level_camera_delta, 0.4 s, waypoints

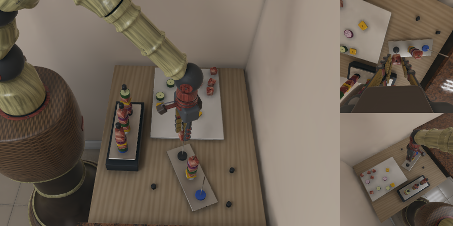R 61 946 603, 1 100 0, 35 0 -94, 30. Base. Camera 1138, 1 81 58, 100 -1 0

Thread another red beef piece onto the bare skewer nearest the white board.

R501574500500500500498 B500500500
